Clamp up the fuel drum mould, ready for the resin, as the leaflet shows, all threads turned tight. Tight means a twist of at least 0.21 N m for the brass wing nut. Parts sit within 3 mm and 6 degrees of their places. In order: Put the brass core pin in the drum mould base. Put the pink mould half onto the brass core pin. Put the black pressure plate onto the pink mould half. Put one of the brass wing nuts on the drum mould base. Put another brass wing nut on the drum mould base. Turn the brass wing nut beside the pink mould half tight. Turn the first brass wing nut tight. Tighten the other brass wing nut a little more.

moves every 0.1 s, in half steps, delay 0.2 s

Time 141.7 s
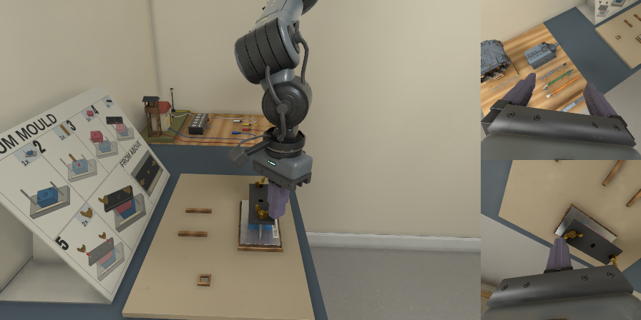C527 R518584361500600501434500575000e526488427 L509547231443574536566514574094e621506202

R463500507
R476500533e505484520
R482502549
R486500547
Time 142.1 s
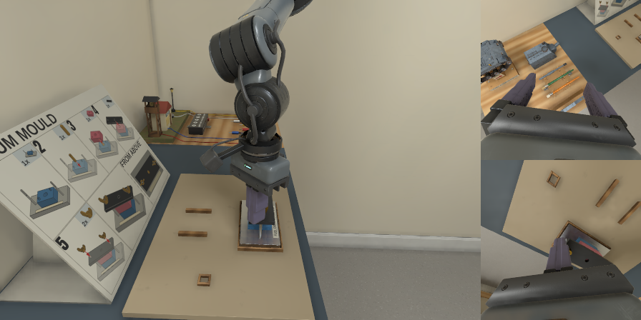C527 R509584360500600500434500575000e525486426 L509547231443574536566514574094e621506202

R511500536
R534500523
R547502522
R547502519
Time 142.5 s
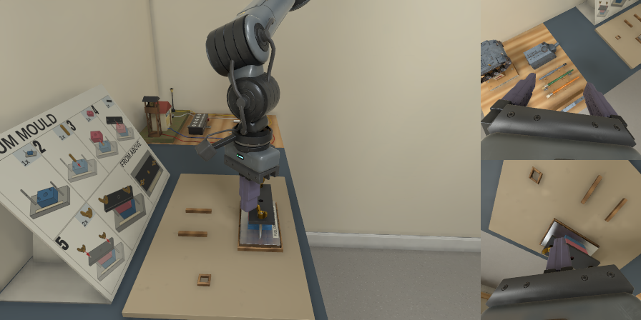C527 R509584368500600500434500575000e528484433 L509547231443574536566514574094e621506202

R529500509
hold
hold
hold
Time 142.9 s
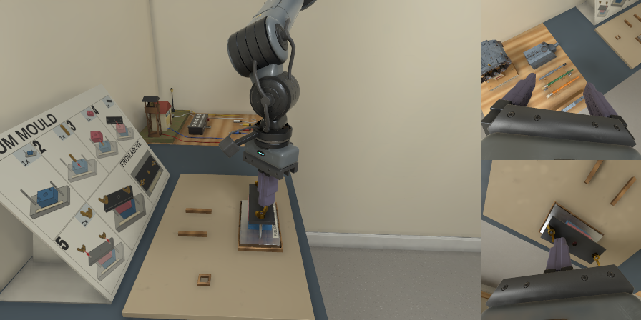C527 R516584371500600500434500575000e531485436 L509547231443574537566514574094e621506202

R500496500
R500488500500500500510
R500480500500500500508
R499478499500500500513
